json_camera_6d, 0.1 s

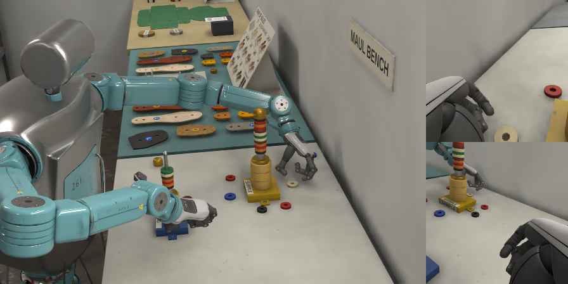R -56 200 1469, -10 58 81, 96 -16 23, 31, tips 16 15 108, 16 79 108, 6 43 74. L 234 109 1797, -24 97 1, -80 -21 56, 32, tips 16 -15 108, 16 -79 108, 7 -44 74. Base. Camera 902, -5 -90 -43
{"right": {"position": [-0.056, 0.200, 1.469], "rotation": [-0.268, -0.798, 0.540, 0.958, -0.164, 0.234], "gripper": 0.031, "thumb": [0.016, 0.015, 0.108], "index": [0.016, 0.079, 0.108], "middle": [0.006, 0.043, 0.074]}, "left": {"position": [0.234, 0.109, 1.797], "rotation": [-0.548, -0.128, -0.827, -0.800, -0.207, 0.563], "gripper": 0.032, "thumb": [0.016, -0.015, 0.108], "index": [0.016, -0.079, 0.108], "middle": [0.007, -0.044, 0.074]}, "base": [0.000, 0.000, 0.000]}

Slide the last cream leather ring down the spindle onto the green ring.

{"right": {"position": [-0.056, 0.200, 1.469], "rotation": [-0.268, -0.798, 0.540, 0.958, -0.163, 0.234], "gripper": 0.031, "thumb": [0.015, 0.015, 0.108], "index": [0.016, 0.079, 0.108], "middle": [0.006, 0.043, 0.074]}, "left": {"position": [0.233, 0.111, 1.797], "rotation": [-0.547, -0.126, -0.827, -0.801, -0.206, 0.562], "gripper": 0.030, "thumb": [0.016, -0.017, 0.107], "index": [0.016, -0.077, 0.108], "middle": [0.007, -0.044, 0.074]}, "base": [0.000, 0.000, 0.000]}
